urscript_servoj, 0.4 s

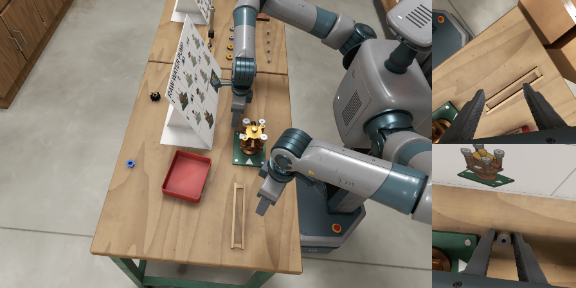R joints 105 18 -103 109 -79 78 -85, 517 -9 14, 0 0 -100, -11 -99 0, 34. L joints -12 132 17 119 127 -72 4, 451 393 170, 0 0 -100, 51 86 0, 69. Torso joints 571. Base. Camera 630 733 944, -4 -56 -83, -100 -2 6
servoj([1.8358, 0.3079, -1.7909, 1.9098, -1.3764, 1.3633, -1.4768]) # right
rq_move(188) # right
servoj([-0.2086, 2.2960, 0.2970, 2.0832, 2.2131, -1.2555, 0.0674]) # left
rq_move(118) # left
set_torso([0.571])
set_base([0.000, 0.000, 0.0000])

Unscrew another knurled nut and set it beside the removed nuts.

servoj([1.8593, 0.3130, -1.7806, 1.9122, -1.3515, 1.3669, -1.3774]) # right
rq_move(194) # right
servoj([-0.2076, 2.2958, 0.2967, 2.0840, 2.2130, -1.2557, 0.0677]) # left
set_base([0.000, 0.000, 0.0004])
